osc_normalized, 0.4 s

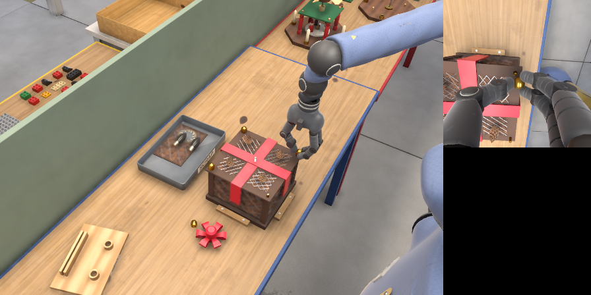R 537 -396 192, -1 0 -100, -99 -11 0, 7, tips 0 -15 176, 15 14 178, -15 15 178. Base. Camera 172 504 1161, 41 -56 -72, -79 -61 2

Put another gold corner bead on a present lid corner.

[0.024, -0.027, -0.004, 0.000, 0.000, 0.000, 1.00, 0.000, 0.000, 0.000, 0.000, 0.000, 0.000, 0.000, 0.000, 0.000, 0.000, 0.000, 0.000]
